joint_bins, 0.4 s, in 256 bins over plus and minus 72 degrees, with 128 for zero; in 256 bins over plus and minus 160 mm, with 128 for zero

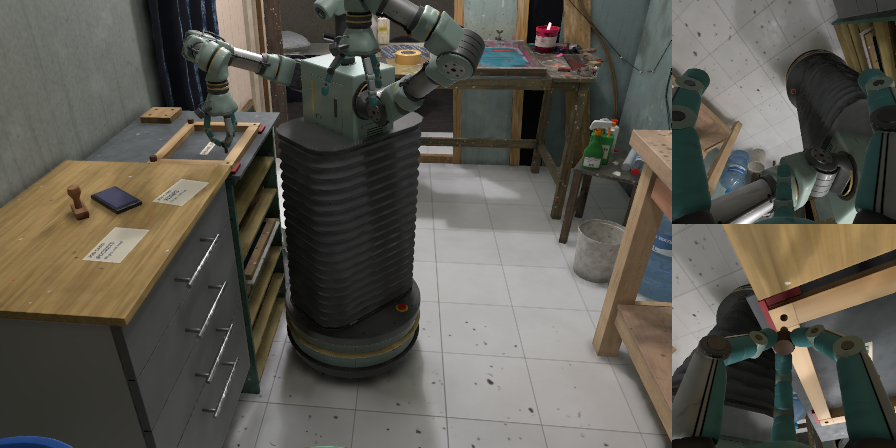R joints 113 16 -92 95 -106 115 -44, 457 -24 1012, 0 -2 -100, -9 -100 2, 15, tips 0 -16 145, 14 8 145, -14 7 145. L joints 170 58 -122 104 -117 164 -76, 274 361 1210, 0 0 -100, 68 -74 0, 142, tips 0 82 147, 71 -41 147, -71 -41 147. Torso joints 264. Base. Camera 1113 1346 1599, -53 -68 -51, -78 62 -2

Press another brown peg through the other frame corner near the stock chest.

126 128 127 130 127 126 130 1 128 128 128 128 128 128 128 128 128 128 128 128 128 128 128 128 255 128 128 128 128 128 128 128 128 128 128 128 128 128
